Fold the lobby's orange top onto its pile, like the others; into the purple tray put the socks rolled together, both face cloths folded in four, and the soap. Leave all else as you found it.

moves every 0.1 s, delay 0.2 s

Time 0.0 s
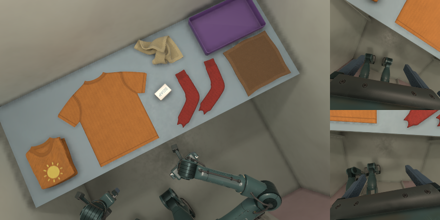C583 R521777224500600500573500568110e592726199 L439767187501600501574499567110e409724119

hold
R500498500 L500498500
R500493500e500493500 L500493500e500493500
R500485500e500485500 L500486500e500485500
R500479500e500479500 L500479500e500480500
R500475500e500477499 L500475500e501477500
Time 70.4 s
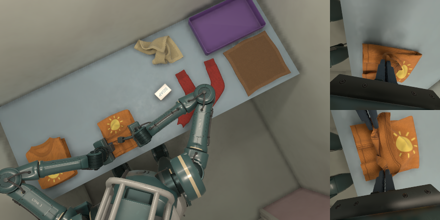C583 R463803260473596508456480587005e541744294 L435803245509596527456480587004e362722213

R500500500500500500500
hold
R500500500
hold
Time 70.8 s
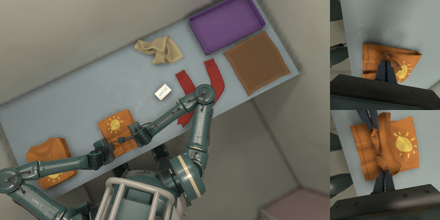C583 R463803260472596509456479587005e541745294 L435803245509596527456480587004e362722213

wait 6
R500502500 L500502498
R501504499 L500504497
R502504498 L501505497
R502504499 L501504497
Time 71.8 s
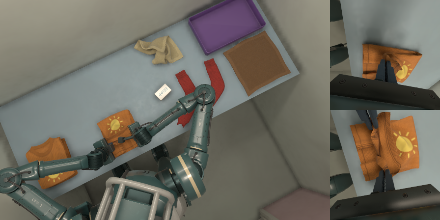C583 R463804260472596509456479587005e541745294 L435804244509596527456479587004e362723213

R501504499 L501504496
R501504499 L501504496
hold
hold
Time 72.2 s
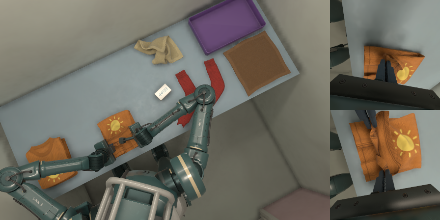C583 R464806259472596509456479587005e542746294 L435806243509596527456480587004e362724214

hold
R501500499500500500522 L499500500501500500522
R501499499
R501498499 L500499500
R500497500500501499500 L500497500499500500500
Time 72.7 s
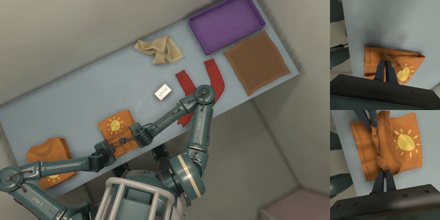C583 R464806259472596509456479587017e542746293 L435806243509596528456479587016e362725214

R500495500498500498500 L501495500497500499500e499491499
R501492499495500497500 L501492499495500497500e499489496
R502487497492500496500 L502486497493500496500
R502482496491500495500 L502481496491500495500
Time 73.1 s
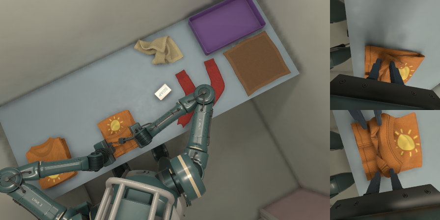C583 R464804258475597505456484588027e542744294 L435804243511596524456483588026e362722213

R502479496491500495500 L502479496490500495500
R501478498491500495500 L501478498491500496500
R499480504492500496500 L498480504492500496500
R496483509493500496500 L495483509493500496500
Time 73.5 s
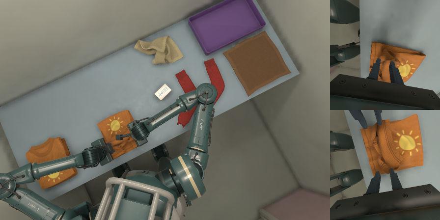C583 R465795257481598492455499589027e542740294 L436795241518598511455498589026e360717209

R496490507495500497500 L497490507495500497500
hold
hold
hold
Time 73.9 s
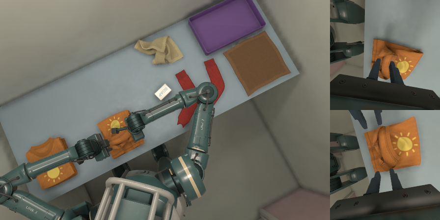C583 R463790259485598484456507589027e541737294 L435790244522598504455507589026e359716207

hold
hold
hold
hold
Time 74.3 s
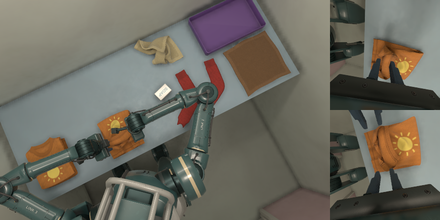C583 R464790259485598485455507589027e541737294 L435790243522598504455507589026e359716207

hold
hold
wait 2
R497500506498500499492 L497500506498500499492
R493501512497500498500 L495501512496500498500
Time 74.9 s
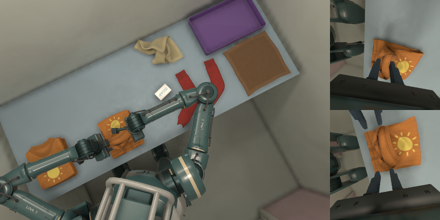C583 R464790259485598485455507589027e541738294 L435790243522598504455506589026e359716207

R489502517495499498500 L493502517495500497492
R487503519493499497500 L492503520494500497500
R487505519493500497492 L491505520493500497495
R488506518493500497500e487502502 L492507519492500496500e505509510
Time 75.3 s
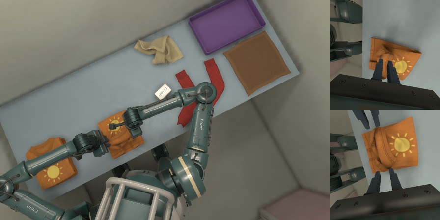C583 R460791265487597479455514588019e538739295 L432791249525597498456513589012e359720209

R488508517493500497495 L493509518493500496497
R487511517493501498500 L494511517495499495500
R488516515493501499497 L495516515495499495500
R490519512493501500500 L496520512496499495500
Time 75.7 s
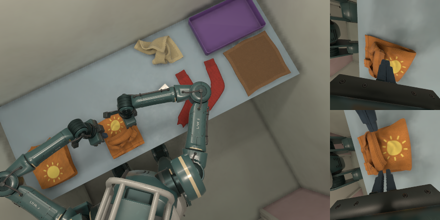C583 R455794273492594468456525586005e533741296 L429794257530594487457526586000e361725213

R495522504495501500500 L499523506497499496500
R500522496497500500500 L502523498498499497500
R505516489 L505517491
R508509483 L507510486
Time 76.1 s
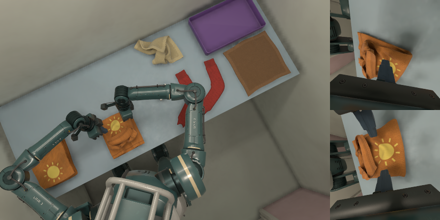C583 R452803276492591460457534584000e530747295 L428803261537591482458534584000e362732215

R511504479 L510504480
R513502477500501500500e512498499 L511501477
R513501477 L511500477
R512500477 L511499478
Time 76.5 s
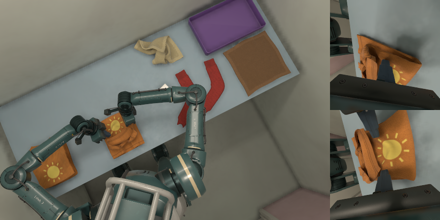C583 R456806268492591459457534584000e534748294 L432807254538591482458534584000e360733213

R511500478 L510499480e497495496
R510500482 L509499482e499495498
R508500486 L507499486
R505500490 L505499490
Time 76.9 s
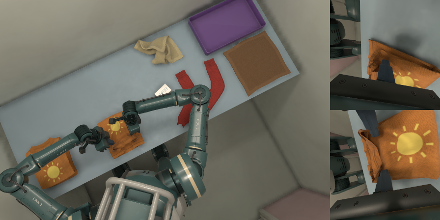C583 R460806259492591459458534584000e538748294 L436806245538591482457534584000e359731211

R502499495
R501500498 L501500498
L500500500
hold
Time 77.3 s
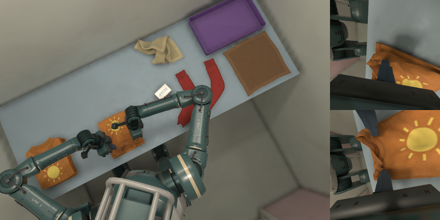C583 R462806255492591459458534584000e539749294 L438806241538591482457534584000e359731211

hold
hold
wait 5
R502492504502503499500 L499493502501502501540
R504483508505506498500 L497484505503504502540
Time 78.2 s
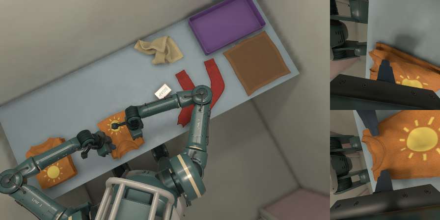C583 R462806255492591459458534584000e539749294 L438806241538591482457534584000e359731211

R506477512507509497500 L495478508504506503540
R508476514509512496500 L493477510505508504540
R511479516508514496500 L492479511505509505540
R513484517505515496500 L492484511504508506540
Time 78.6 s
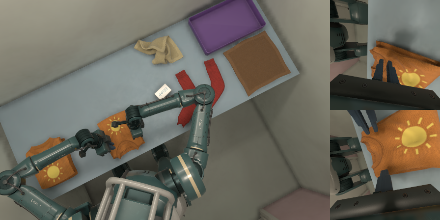C583 R464799259491594467468528590000e542742294 L436799244534593484462529588020e359726211

R514487517504515496500 L492487511504508505540
R514488517504515496500 L491488511504509505540
R516489518505515496500e517488495 L490488511504509505540
R517490519505515496500e518488495 L490489511504508505540
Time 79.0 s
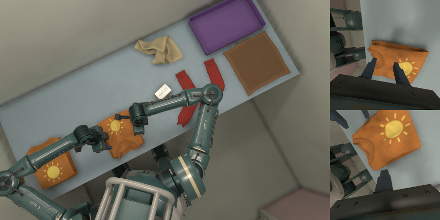C583 R470792266491597478491522597000e549737292 L433792249524596487472520594056e361721212

R519491519504515496500e519491493 L490490511504508505540
R520492519504516496500e518494492 L490491512504509505500
R521492520505516496500e520493491 L490492512504509505500
R522493521505515496500 L490494511504508505500e504492501
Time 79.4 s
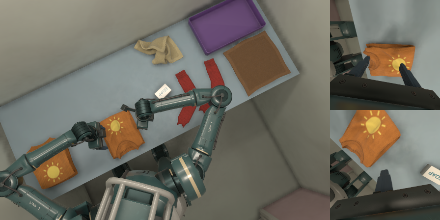C583 R478787274492599486515515598000e557733289 L428787254516598490483512598092e363717213

R524494522504515496500 L489494511505508505500
R524496522504515497500 L489495511505509505500
R524498520504514497500 L489497511504508505500
R522498518504513497500 L490498510503507505500
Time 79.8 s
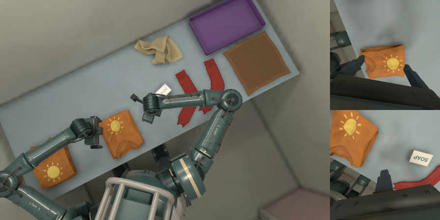C583 R488785283495600494538508592000e566731285 L424785258507600495496505600109e364714213

R518499515503510497500 L492499507502505504500
R513499511502507498500 L495500505502504502500
R507500506 L497500503
R502500502501501499500
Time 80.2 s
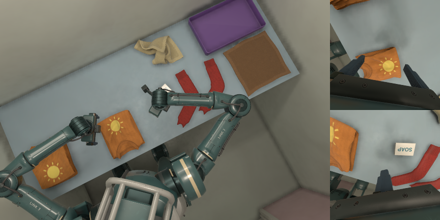C583 R497784290499600499553501585000e571731281 L420784262501600499505501600109e365713214

hold
R500500500500500500500
R500499500
R500495500e500495500 L500495500e501495501
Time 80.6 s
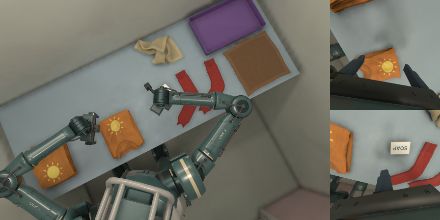C583 R498784291500600500555500584000e572731281 L420784263500600500506500600109e364713214

R500488500e500487500 L500488500e501487501
R500481499e500480500 L500480500e501480501
R500475499e500477500 L500475500e501476500
R500472500e499476500 L500472500e501475499
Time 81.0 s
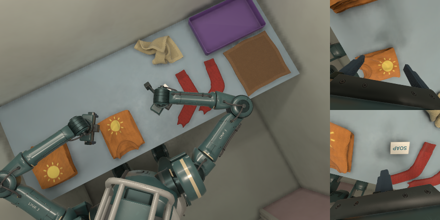C583 R498780291500600500555500584000e572726281 L420780263500600500506500600109e365708214

R500477500e499479500 L500477500e500479500
R500480500e499479500 L500479500e500480501
R500481500e500478500 L500481500e500479501
R500484500e500480500 L500484500e501480502
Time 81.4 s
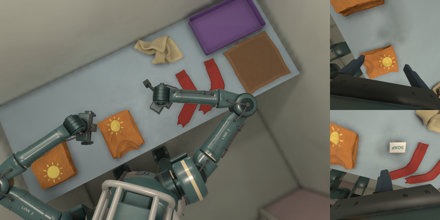C583 R498769291500600500555500584000e572717281 L420769263500600500506500600109e365698213

R500492500e500489500
L500499500
hold
hold
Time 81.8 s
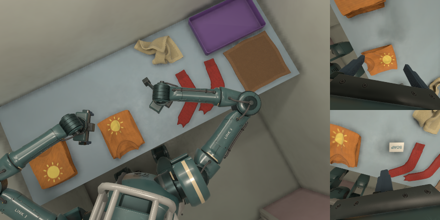C583 R498764291500600500555500584000e572711281 L420764263500600500506500600109e365693214

hold
hold
B495498500
B485494500
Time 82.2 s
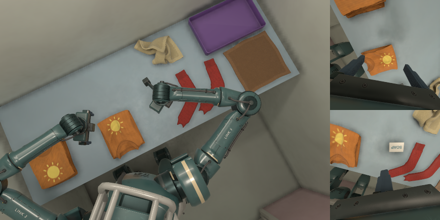C583 R498764291500600500555500584000e572711281 L420764263500600500506500600109e365693214

B473489500
B462484500
B454480500
B448477500
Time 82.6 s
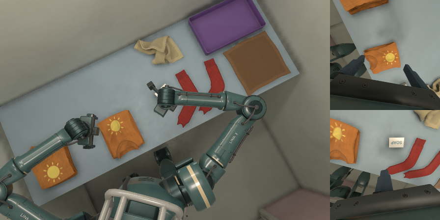C583 R506764284500600500555500584000e580711273 L428764255501600500506500600109e373693206

B443476500
B441475500
B443476500
B447477500
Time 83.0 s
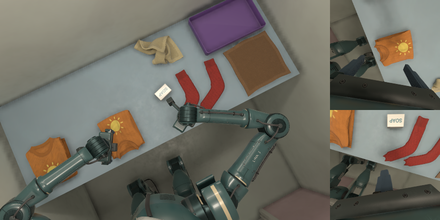C583 R526764267500600500555500584000e600711257 L448764238500600500506500600109e393693189

B454480500
B463484500
B473489500
B485493500
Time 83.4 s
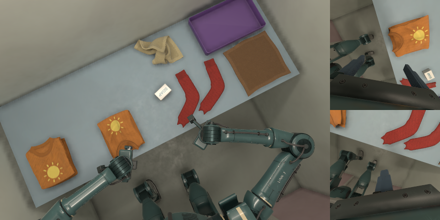C583 R544764252499600500555500584000e617711242 L466764224500600500506500600109e410693175

hold
hold
hold
hold
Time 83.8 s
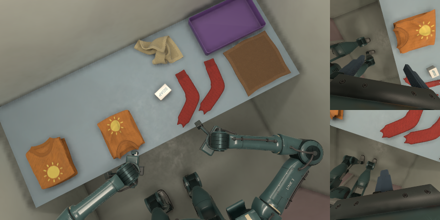C583 R547764250499600500555500584000e621711240 L469764222500600500506500600109e414693173

hold
hold
hold
hold
hold
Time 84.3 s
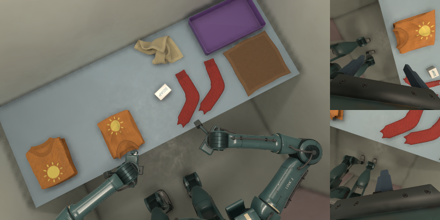C583 R547764250500600500555500584000e621711240 L469764222500600500506500600109e414693173

L501500500
L503501500500500498500
L507501501500499496500
L511501501501499493500e499501499
L515501502501499491500e499501499
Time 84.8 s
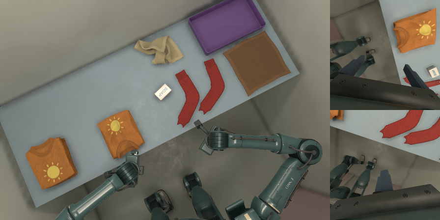C583 R547764250500600500555500584000e621711240 L470764222503600500505500600109e413694173

L519501503501498488500e498503499
L523500504501497486500e498504499
L526498505502496484500e497504498
L530495507502494481500e497507499
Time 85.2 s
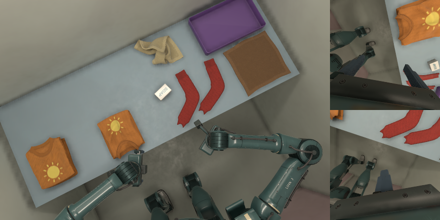C583 R547764250500600500555500584000e621711240 L478764223520598502502498600109e413695172

L532491510502493479500e497507499
L533488513502492477500e497509499
L534483516503490475500e496510498
L532479520504488473500e496510498
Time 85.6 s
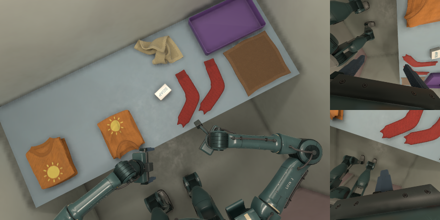C583 R547764250500600500555500584000e621712240 L492761227548587508491496600109e412698172

L528475524504486473500e496510498
L523471529503483472500e496514499
L515468534503480472500e496513498
L505466539503477472500e496512497
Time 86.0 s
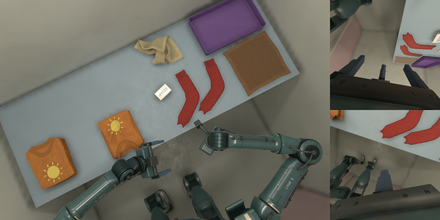C583 R547764250500600500555500584000e621711240 L504750237575561525469499595109e410702172

L495467542503475473500e496514497
L484470545503472474500e496515497
L472475546501470475500
L460481545500468476500e496514496
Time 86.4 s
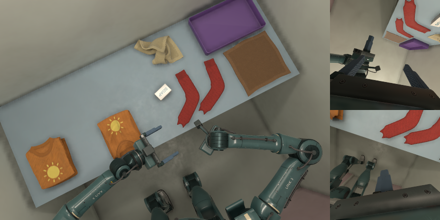C583 R547764250500600500555500584000e621712240 L503736255578527556439515578110e409708171

L448489543498465478500e497516497
L438500537496463480500e497516497
L431511530494462483500e498515497
L427521521492462485500e497515495
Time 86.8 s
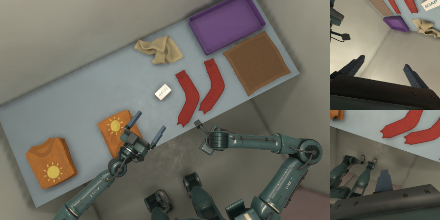C583 R547764250500600500555500584000e621711240 L481731274546508589418541539110e407714169

L424529511489461485500e498514496
L425539503485460480500e501514500
L435547498482459470500
L458548498485460458500e512516515
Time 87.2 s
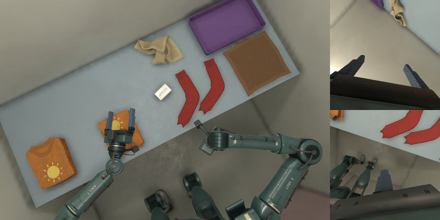C583 R547764250500600500555500584000e621711240 L449744279493520598426564482110e407720167

L484542501490464452500e517515521
L503534505494468451500e518512521
L511528505496470454500e518511519
L514526502496469457500e518510518
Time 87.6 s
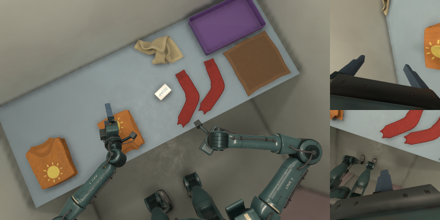C583 R547764250500600500555500584000e621711240 L438762280470552580500584446110e412726174

L514526499495469461500e517508516
L511524496493468464500e515506513
L506523491491466468500e513503511
L501521486489465472500e511502509
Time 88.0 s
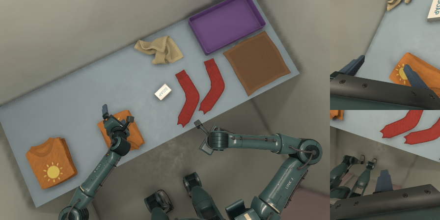C583 R547764250500600500555500584000e621711240 L444773280475575561570558458110e420730181

L497518482487465476500e509499508
L495514479486467479500e507499507
L495510479486469483500e506498505
L497508480487472486500e505497505
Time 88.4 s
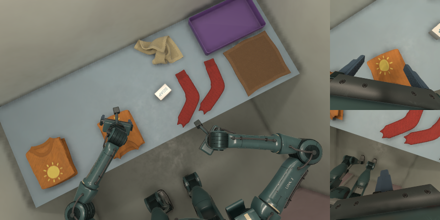C583 R547764250500600500555500584000e621711240 L443782272483593533598520496110e424730185

L499505481488476488500e503496504
L500502483489480490500
L501500487490483492500
L502500490492487494500
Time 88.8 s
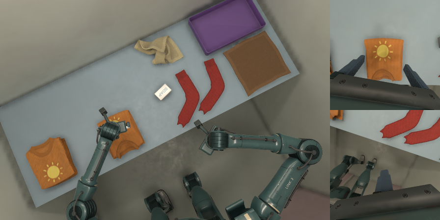C583 R547764250500600500555500584000e621711240 L443784264493599511595504530109e425729186

L502500492494491496500
L501500494496494497500e500496501
Le499496500
L499499500500499500500
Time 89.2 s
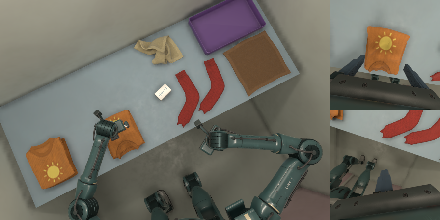C583 R547764250500600500555500584000e621711240 L444784260500600500590500544109e426729187

hold
hold
L500500500
L500505500
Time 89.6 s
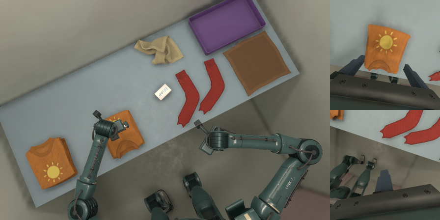C583 R547764250500600500555500584000e621712240 L443784260500600500589500545109e426729187

L500514500
L500525501
L500536501
L500540501
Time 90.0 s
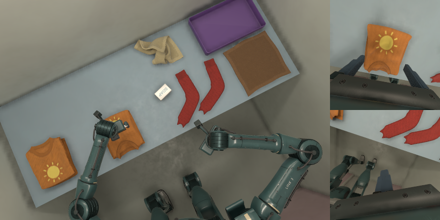C583 R547764250500600500555500584000e621712240 L443789261500600500589500545109e427731187

L499539501
L499532501
L500524500
L500515500
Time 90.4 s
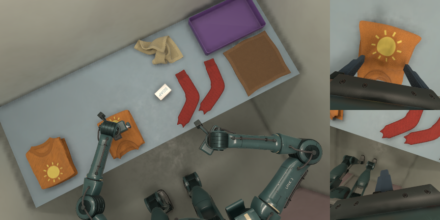C583 R547764250500600500555500584000e621712240 L443806261500600500589500545109e432739188

L500507500
hold
hold
hold
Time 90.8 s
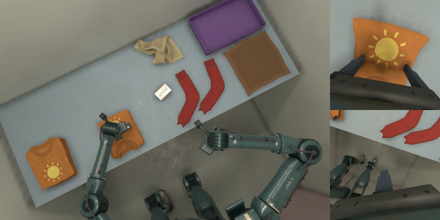C583 R547764250500600500555500584000e621712240 L443810261500600500589500545109e433741188

hold
L499500501
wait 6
L500501500
hold
L500501500
L500501500
